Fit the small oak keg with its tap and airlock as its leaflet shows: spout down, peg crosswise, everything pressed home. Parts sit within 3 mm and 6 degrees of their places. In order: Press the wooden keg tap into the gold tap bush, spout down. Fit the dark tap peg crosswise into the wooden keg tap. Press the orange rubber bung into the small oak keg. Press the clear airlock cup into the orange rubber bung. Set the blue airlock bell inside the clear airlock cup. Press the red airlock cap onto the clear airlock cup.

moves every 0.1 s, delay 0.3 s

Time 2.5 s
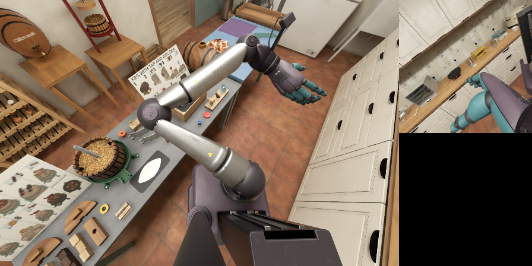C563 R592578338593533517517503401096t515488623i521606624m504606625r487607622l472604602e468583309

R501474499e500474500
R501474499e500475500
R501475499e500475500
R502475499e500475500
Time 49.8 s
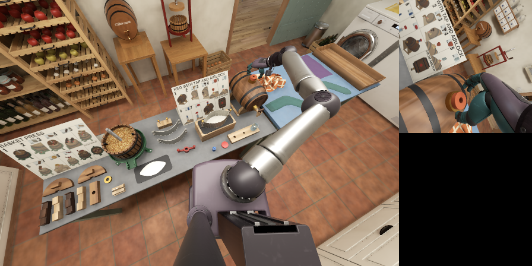C563 R592652434515596522421499562064t514507624i524586626m506585626r490540558l478541553e602591321

R495461479501500496500r500500502
R496479466502500491500r500500502l500500502
R497505454503501487500r500500502
R499524447504501485500r500500502
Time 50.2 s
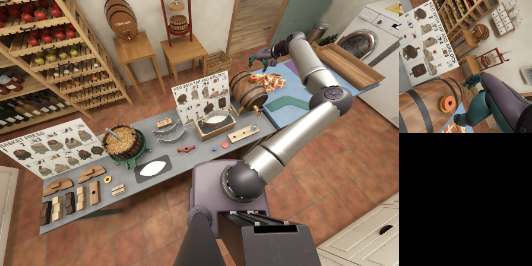C563 R590634430517596522421499562070t515504624i524589626m506589625r490540563l478539558e602580316

R499539444505501485500l501500500
R499543444505501486500
R499544444506500487500
R499544445506500489500
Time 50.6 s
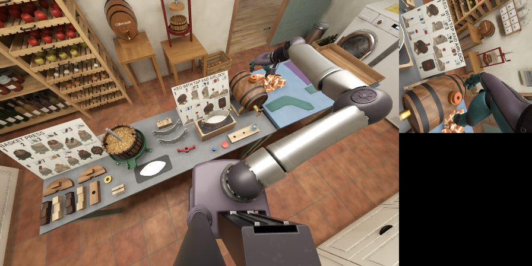C563 R590639414533591526423510563070t515504624i524589626m506589625r490540565l478539560e604567300

R500544446505500491500
R500545447505500493500
R501546448505500496500
R501547448505500498500
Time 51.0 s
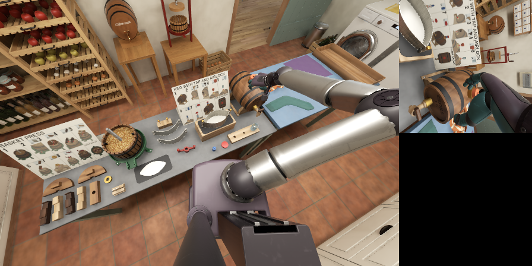C563 R590652398544584531425516564070t515504624i524589626m506589625r490540566l479539560e602559292

R502547449505500501500
R502547451505500503500
R503548452505501507500
R504550455504501509500
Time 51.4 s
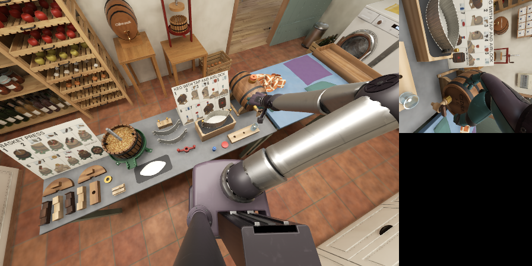C563 R591670378548580537426515565070t515504624i524589626m506589625r490540566l479539559e591549295

R508552467504501509500
R511552482503500508500
R513546498502500505500
R513536506
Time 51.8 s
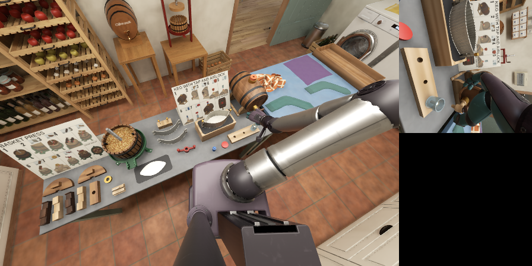C563 R592685365542581540425506566070t515504624i524589626m506589625r490540566l479539559e598556295

R508521507
hold
R500502501
hold
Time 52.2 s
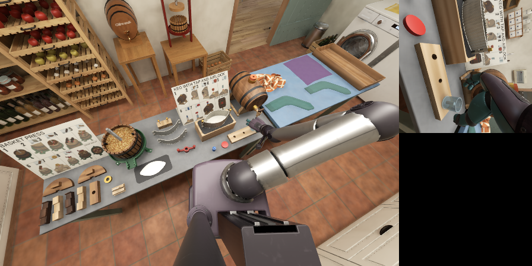C563 R596701364538583542425500566070t515504624i524589626m506589625r490540566l479539559e611575296

hold
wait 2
R504508504501500500500t500505500i500496500m500495500
R508517509
R512526513t500505500m500495500
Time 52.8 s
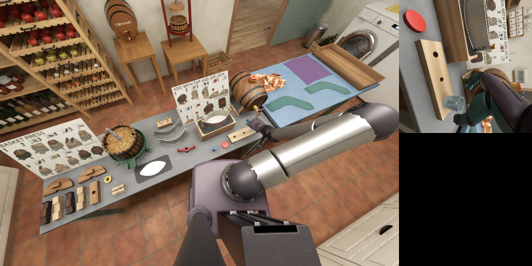C563 R596702364538583542425500566070t515504624i524589626m506589625r490540566l479539559e611575297

R512527514t500505500i500496500m500495500
R509522511t500505500i500496500m500495500e507526506
R506515507t500504500i500496500m500495500e505518503
R503507503t500504500i500495500m500495500e503510501
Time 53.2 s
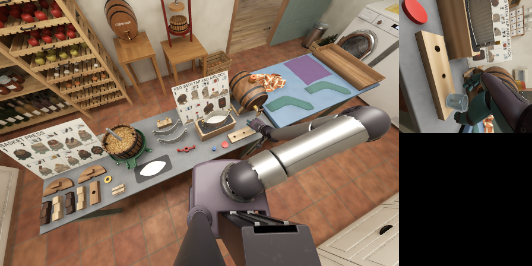C563 R600709368538582543425500566059t515509624i524584626m506583626r490540566l479539559e613583299

Rt500504500i500495500m500495500e501504500
Rt500504500i500495500m500495500
R499500499t500504500i500494500m500495500
Rt500504500i500494500m500495500
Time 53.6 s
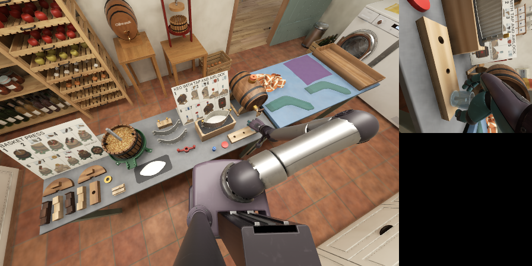C563 R602713370538582543425500566048t515515624i524578626m506577626r490540566l479539559e615588300

Rt500504500i500494500m500495500
Rt500504500i500494500m500497500
R499497499t500505499i499496499m500497499
R499488499t501517497i499492498m500493497r500501498l500500498
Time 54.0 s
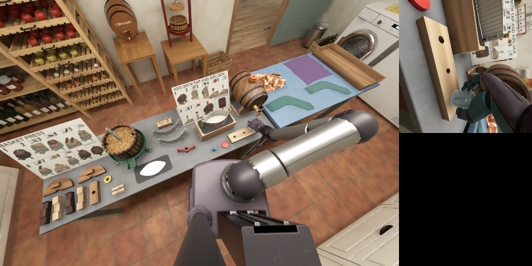C563 R602713370538582543425500566038t515518624i524572626m506571626r490540566l479539559e615588300

R500477499t502527493i498488496m500488495r500500497
R500465500t502529492i498486496m500487495l501500497
R500457502t502530491i498485496m500486495r500500497
R499450509r500500497l501501498e487461486
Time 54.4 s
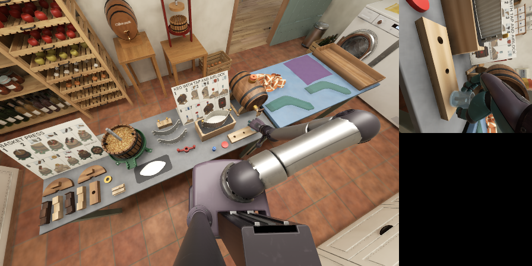C563 R601710370538582543425500566035t515520624i524570625m506570625r490540564l479539558e614585299

R498444516l500500498e485460484
R498439523500499500500t503529492r500500497l500500498
R498437526
R498436528r500501497l500501498
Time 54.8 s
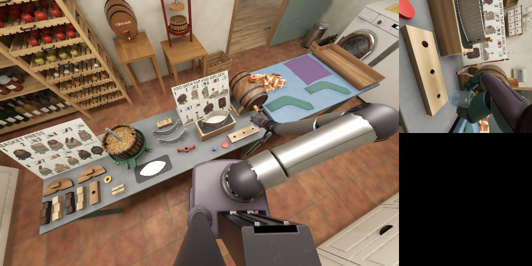C563 R602694373538582543425500566034t515520624i524570625m506570625r490540561l479540555e610572295

R497437530500499500500
R496438533
R495440536500499500500r500501499l500501498
R494444541500499500500
